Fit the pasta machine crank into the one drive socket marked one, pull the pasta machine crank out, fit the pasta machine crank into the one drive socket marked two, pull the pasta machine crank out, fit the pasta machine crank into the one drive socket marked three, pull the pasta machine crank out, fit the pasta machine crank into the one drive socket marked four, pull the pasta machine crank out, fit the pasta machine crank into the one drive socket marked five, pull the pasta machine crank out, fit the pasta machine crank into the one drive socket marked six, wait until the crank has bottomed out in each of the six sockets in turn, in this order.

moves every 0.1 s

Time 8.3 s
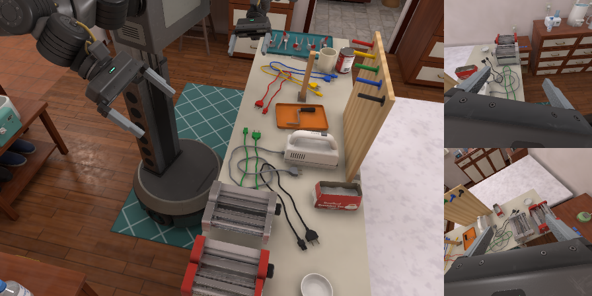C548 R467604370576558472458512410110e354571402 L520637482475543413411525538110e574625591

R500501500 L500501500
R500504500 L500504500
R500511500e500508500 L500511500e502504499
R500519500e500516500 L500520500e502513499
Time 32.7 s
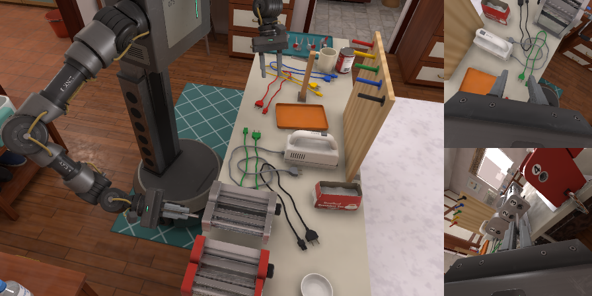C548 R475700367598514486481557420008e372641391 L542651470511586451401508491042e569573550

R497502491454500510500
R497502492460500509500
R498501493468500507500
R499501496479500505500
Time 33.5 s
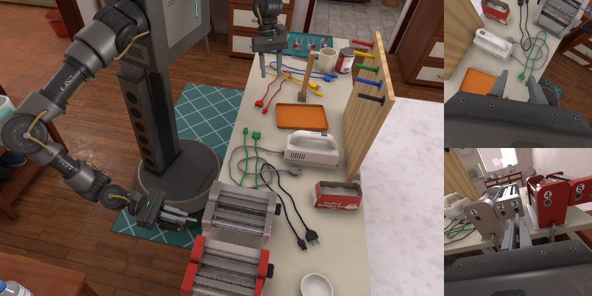C548 R474700363596516477476500403008e373639390 L542651470511586451401508491042e569573550

hold
hold
R506501499
R513501497
R516500496
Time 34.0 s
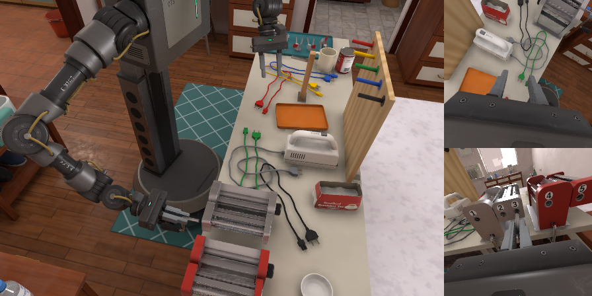C548 R476700363596516477476500403008e374640390 L542651470511586451401508491042e569573550

R514501497
R513500497
R514500497
R514500497
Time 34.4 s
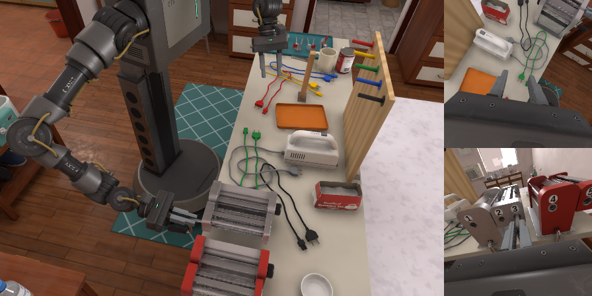C548 R481700361596517477477500403008e376643390 L542651470511586451401508491042e569573550

R514501497500500500500
R510501498
R507501498
hold
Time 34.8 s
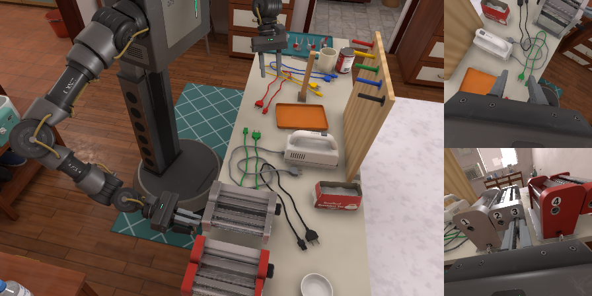C548 R484700361596517477477500403008e377644390 L542650470511586451401508491042e569573550

R506501499 L502502500
hold
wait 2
R499501500
R492501502
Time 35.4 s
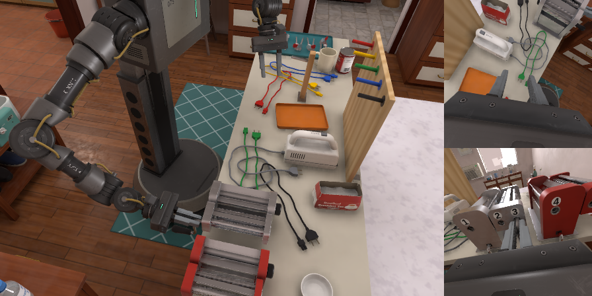C548 R484700361596517477477500403008e377644390 L542651470511586451401508491042e569573550

R483500504
R476500506
R475500505504500499500 L497500500
R481500502508500498500
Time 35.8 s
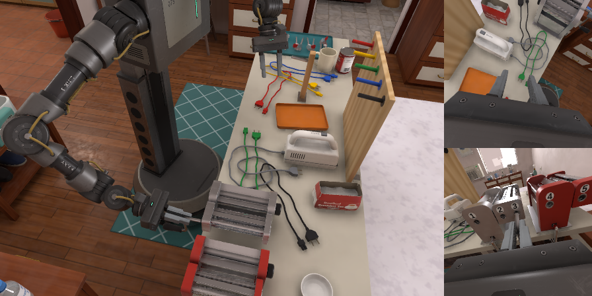C548 R476700363596517477476503403008e374640389 L542651470511586451401508491042e569573550

R490502498517500496500
R496502495525500494500 L502502500
R499501493534500492500
R498499492539500491500 L500501502
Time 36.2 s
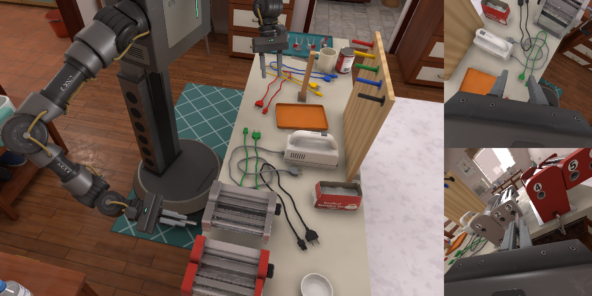C548 R474700361598515483479541411008e373639390 L542651469511586451401508491042e569573550

R498499492543500491500
R498500491544500491500
R498499490543500491500e502508502
R498499490543500490500
